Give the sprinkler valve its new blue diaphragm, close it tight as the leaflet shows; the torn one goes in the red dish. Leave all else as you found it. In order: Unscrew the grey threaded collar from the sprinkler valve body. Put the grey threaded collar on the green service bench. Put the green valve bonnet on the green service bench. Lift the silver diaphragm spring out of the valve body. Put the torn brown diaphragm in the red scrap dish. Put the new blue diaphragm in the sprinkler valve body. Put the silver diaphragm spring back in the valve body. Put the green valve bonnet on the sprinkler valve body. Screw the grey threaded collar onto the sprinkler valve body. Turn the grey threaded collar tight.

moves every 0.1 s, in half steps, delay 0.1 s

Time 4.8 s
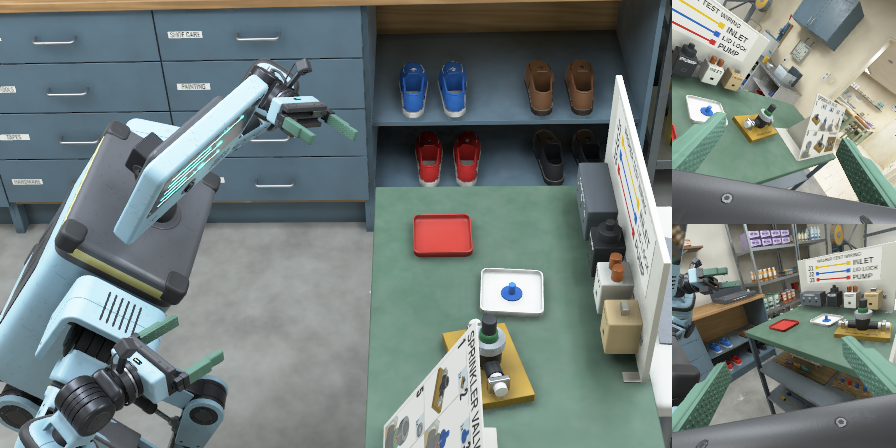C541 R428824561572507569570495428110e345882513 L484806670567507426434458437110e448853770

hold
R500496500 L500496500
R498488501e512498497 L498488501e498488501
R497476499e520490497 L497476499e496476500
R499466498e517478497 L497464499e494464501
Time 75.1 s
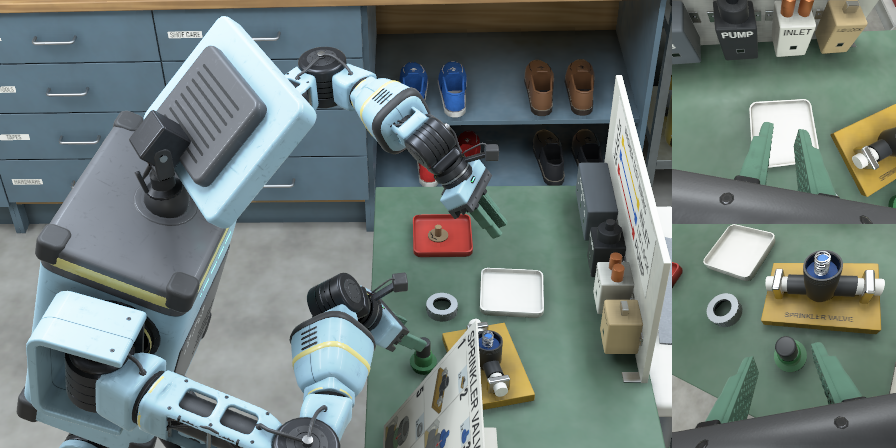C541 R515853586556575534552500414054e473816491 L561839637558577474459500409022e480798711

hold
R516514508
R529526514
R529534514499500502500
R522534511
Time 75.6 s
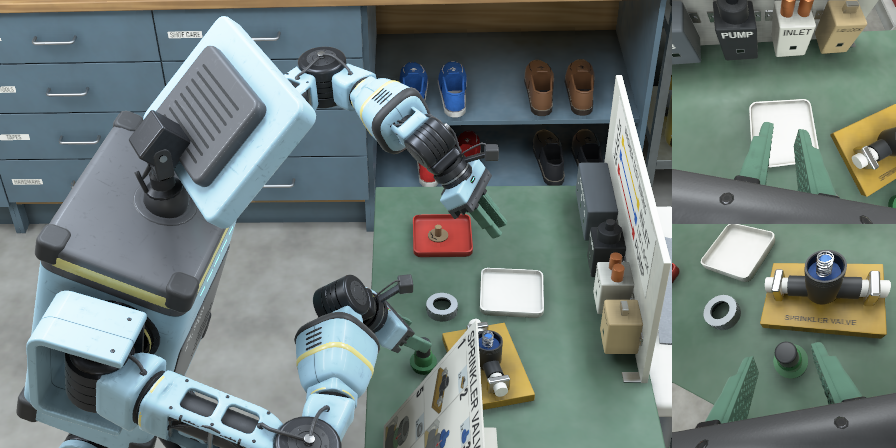C541 R519857588556576534551500414054e474819494 L560839637558577474459500409022e480798711

R513536506
R507532504
R504518502
hold
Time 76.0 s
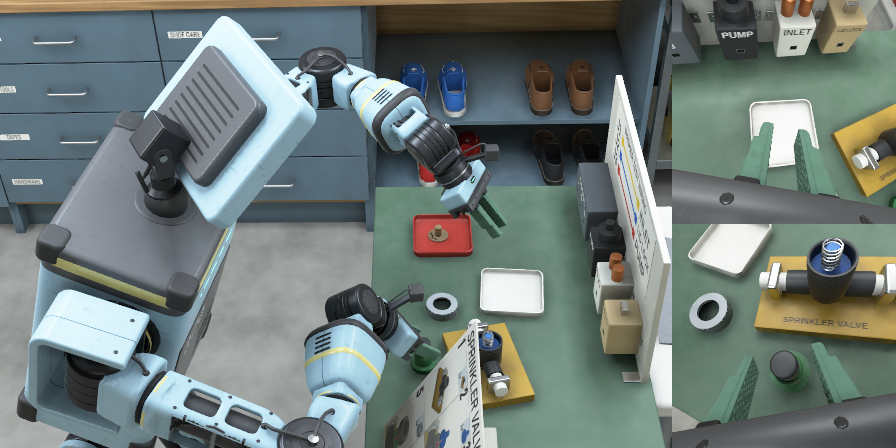C541 R521864590556576533551500414054e473822495 L560839637558577474459500409022e480798711

hold
R500500500500500500460
R500500500500500500460
R500500500500500500460
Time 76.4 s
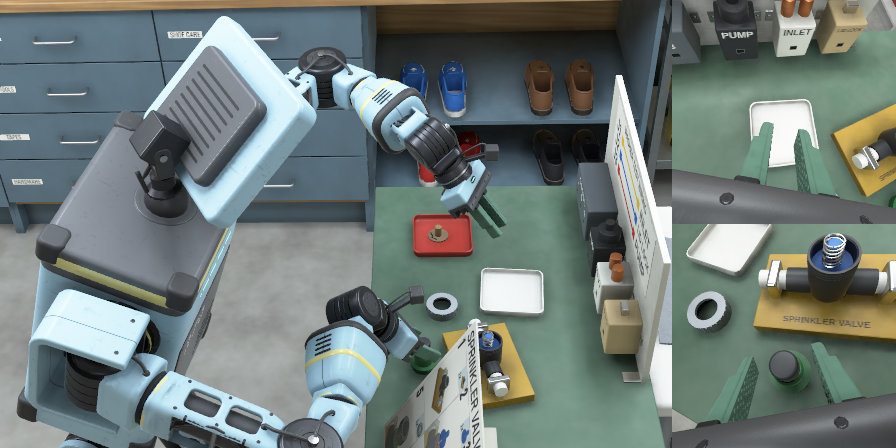C541 R521864590556576534551500414042e473822495 L561839637558577474459500409022e480798711

R500500500500500500466
hold
hold
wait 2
R500476500
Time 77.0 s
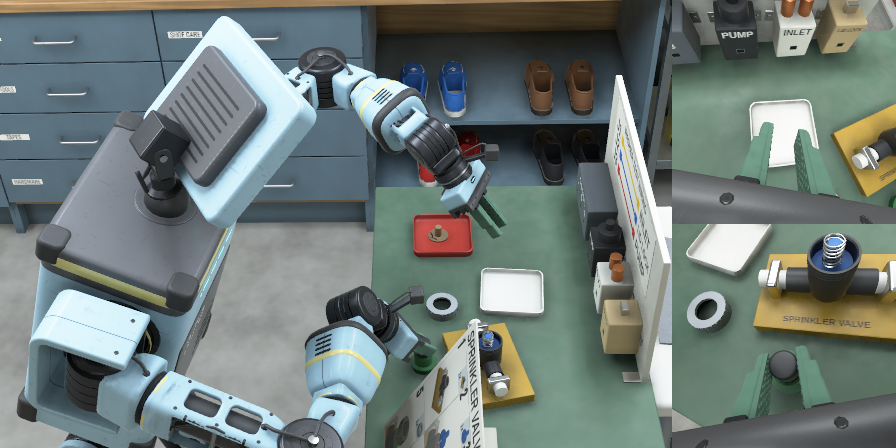C541 R521864590556576534551500414025e473822495 L561839637558577474459500409022e480798711

R504452497500502500500e508468497
R516436490500508500500e512456499
R530428484500516500500e510456503
R545422476500524500500e510456507
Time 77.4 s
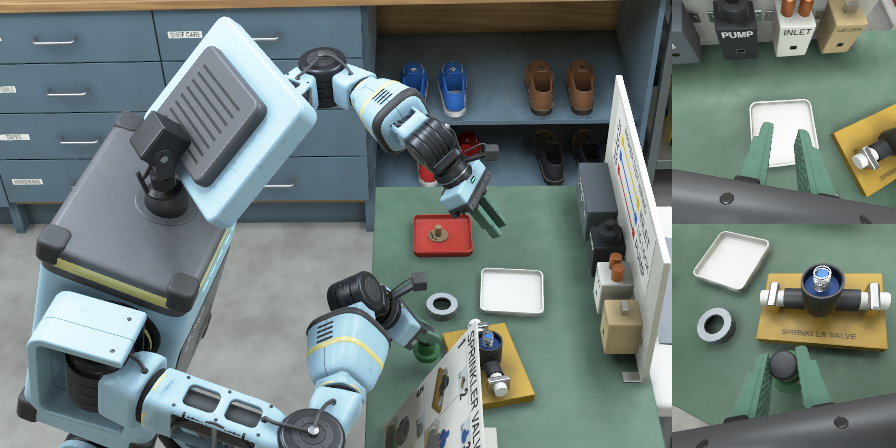C541 R525852588558576530546500411025e475814495 L560839637558577474459500409022e480798711

R553422468500528500500e510454512
R547440472500524500500e508464511
R534454481501518498500
R517476488
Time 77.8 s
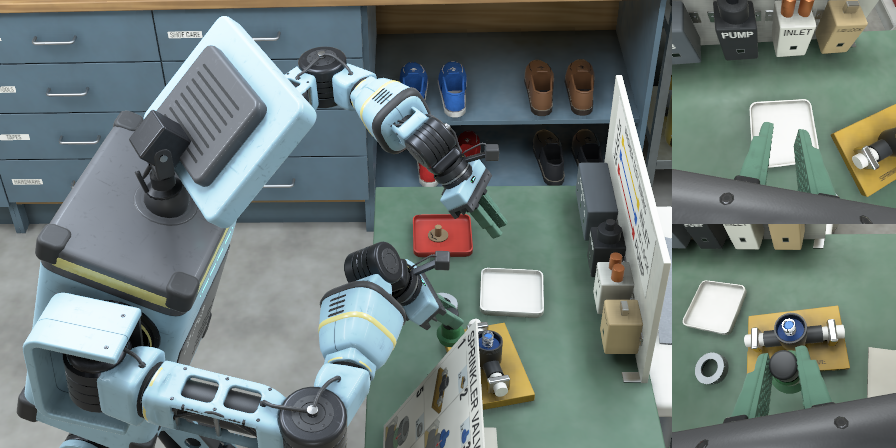C541 R535838582562576519530500405025e477806498 L561839637558577474459500409022e480798711

R506490496500502500500
R500500500
hold
hold
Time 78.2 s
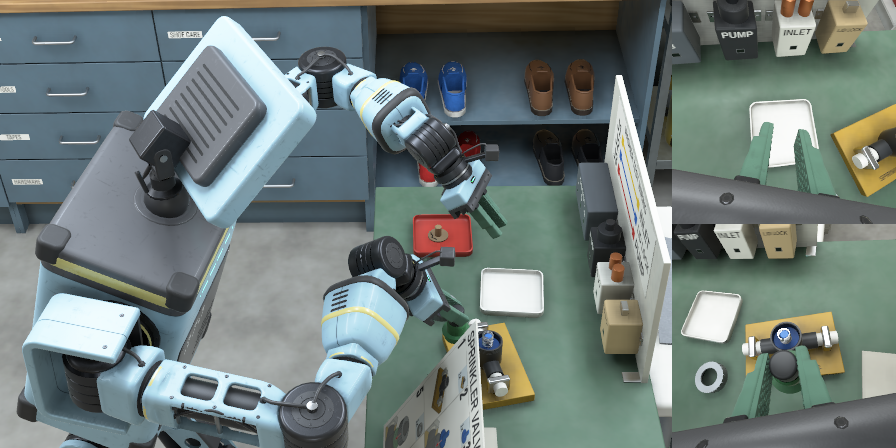C541 R535837582562576519529500404025e477806498 L561839637558577474459500409022e480798711

R500500500
R512500503
R536502509
R555502516
R565504518
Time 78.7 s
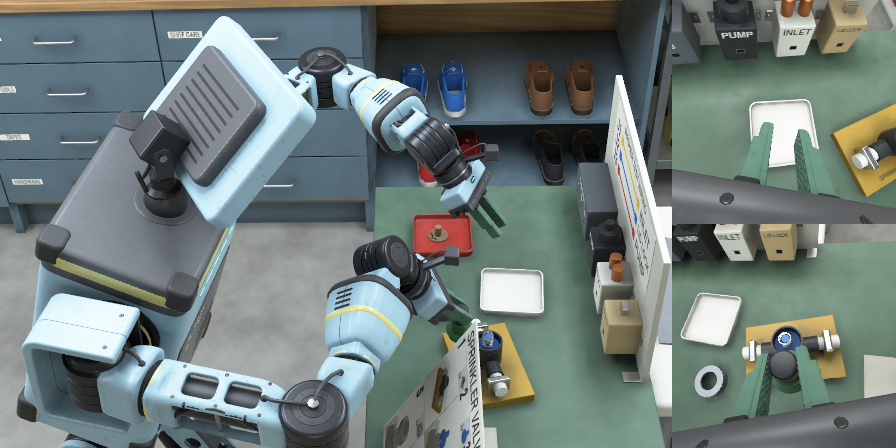C541 R540837583562576519529500404025e478806502 L560839637558577474459500409022e480798711

R554506517
R531514509
R512514503
hold
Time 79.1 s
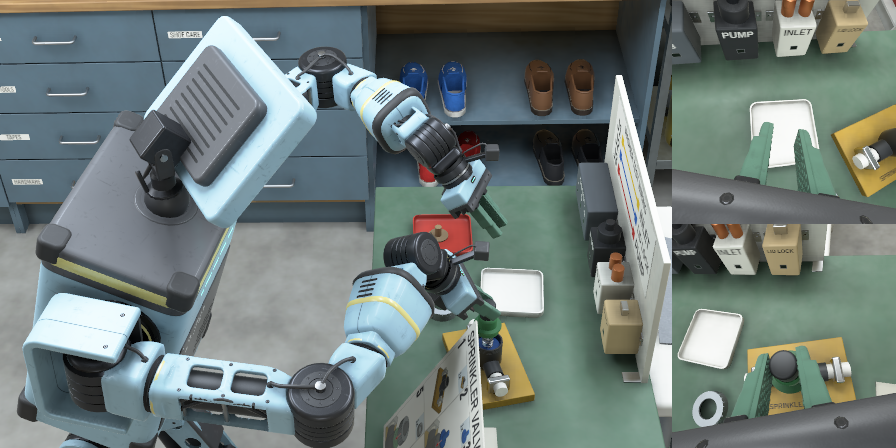C541 R550840586562576519529500404025e480807507 L561839637558577474459500409022e480798711

hold
hold
R501502498
R501506498
R501510498
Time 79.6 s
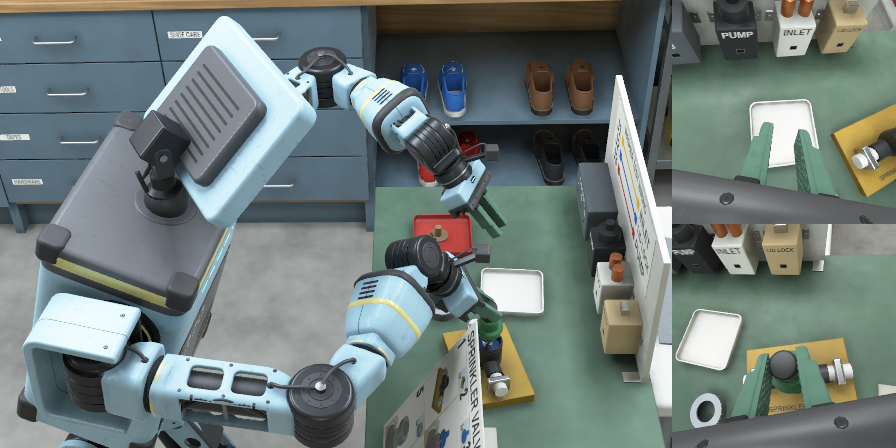C541 R550840586562576519529500404025e480807507 L561839637558577474459500409022e480798711

R500510500
R500510500
R500510500
R500510500
